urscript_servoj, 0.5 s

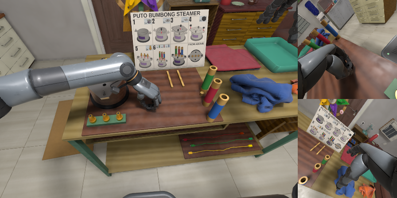R joints 50 122 -26 119 110 -66 29, 495 -382 1162, 0 0 -100, 100 0 0, 96, tips 17 -13 122, 29 106 123, 6 107 125, -18 107 121. L joints 70 48 -71 106 104 -56 -42, 489 -28 843, 1 0 -100, 26 96 1, 20, tips 17 -29 123, 25 -67 124, 6 -64 124, -14 -61 121. Torso joints 577. Camera 127 -5 1327, 64 -4 -77, -6 -100 0
servoj([0.8737, 2.1231, -0.4581, 2.0843, 1.9127, -1.1526, 0.5099]) # right
rq_move(0) # right
set_thumb([0.017, -0.013, 0.122]) # right
set_index([0.029, 0.106, 0.123]) # right
set_middle([0.006, 0.107, 0.125]) # right
set_ring([-0.018, 0.107, 0.121]) # right
servoj([1.2197, 0.8341, -1.2457, 1.8468, 1.8170, -0.9802, -0.7362]) # left
rq_move(202) # left
set_thumb([0.017, -0.029, 0.123]) # left
set_index([0.025, -0.067, 0.124]) # left
set_middle([0.006, -0.064, 0.124]) # left
set_ring([-0.014, -0.061, 0.121]) # left
set_torso([0.577])

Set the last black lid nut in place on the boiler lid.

servoj([0.8744, 2.1200, -0.4538, 2.0819, 1.9120, -1.1585, 0.5106]) # right
servoj([1.2804, 1.0277, -1.1169, 1.9392, 1.9966, -1.1133, -0.7646]) # left
rq_move(240) # left
set_thumb([0.019, -0.045, 0.119]) # left
set_index([0.024, -0.057, 0.122]) # left
set_middle([0.006, -0.058, 0.122]) # left
set_torso([0.576])
